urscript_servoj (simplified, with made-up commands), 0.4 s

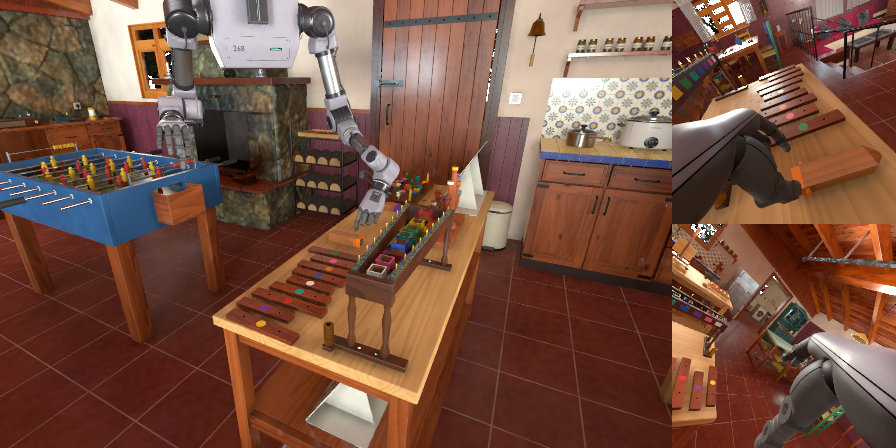R joints -43 5 139 0 -29 0, 329 -279 370, 50 -3 -87, 86 9 49, 96, tips 15 -12 123, 26 105 124, 5 106 125, -16 106 122, -40 102 103. L joints -9 15 82 54 -61 -53, 326 269 82, -20 -17 -97, -75 66 4, 25, tips 15 -19 124, 23 -74 125, 5 -44 74, -11 -40 66, -27 -37 59. Torso joints 711. Base. Camera 1394 -246 574, -86 34 -38, 37 93 -1
right: servoj([-0.7464, 0.0954, 2.4244, -0.0006, -0.5129, -0.0040])
right: rq_move(0)
right: set_thumb([0.015, -0.012, 0.123])
right: set_index([0.026, 0.105, 0.124])
right: set_middle([0.005, 0.106, 0.125])
right: set_ring([-0.016, 0.106, 0.122])
right: set_little([-0.040, 0.102, 0.103])
left: servoj([-0.1510, 0.2682, 1.4369, 0.9449, -1.0662, -0.9306])
left: rq_move(189)
left: set_thumb([0.015, -0.019, 0.124])
left: set_index([0.023, -0.074, 0.125])
left: set_middle([0.005, -0.044, 0.074])
left: set_ring([-0.011, -0.040, 0.066])
left: set_little([-0.027, -0.037, 0.059])
set_torso([0.711])
set_base([0.000, 0.000, 0.0000])

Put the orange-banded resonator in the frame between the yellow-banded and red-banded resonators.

right: servoj([-0.7467, 0.0969, 2.4243, -0.0002, -0.5124, -0.0023])
left: servoj([-0.1321, 0.2618, 1.3849, 0.9540, -1.0550, -0.9707])
left: rq_move(188)
left: set_ring([-0.011, -0.040, 0.065])
left: set_little([-0.027, -0.038, 0.059])
set_base([0.000, 0.000, 0.0002])
